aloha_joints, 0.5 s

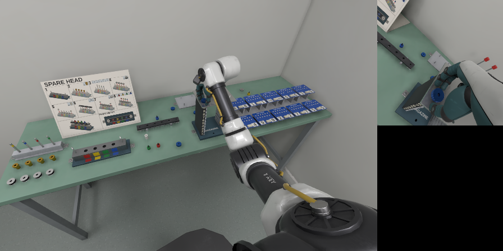R joints 39 25 87 24 -89 0, 586 -397 243, 0 -1 -100, 100 -3 0, 33, tips 15 22 125, 24 71 126, 6 71 125, -9 40 65, -21 39 59. Torso joints 413. Base. Head -28 45. Camera 67 -43 713, 62 -33 -71, -47 -88 0
[0.677, 0.440, 1.521, 0.411, -1.550, -0.007, 0.35, 0.015, 0.022, 0.125, 0.024, 0.071, 0.126, 0.006, 0.071, 0.125, -0.009, 0.040, 0.065, -0.021, 0.039, 0.059, 0.413, 0.000, 0.000, 0.000, -0.487, 0.786]

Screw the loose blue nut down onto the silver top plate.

[0.952, 0.521, 1.065, 0.931, -1.734, -0.976, 0.35, 0.015, 0.022, 0.125, 0.024, 0.071, 0.126, 0.006, 0.071, 0.125, -0.009, 0.040, 0.066, -0.021, 0.039, 0.059, 0.413, 0.000, 0.000, 0.000, -0.487, 0.787]
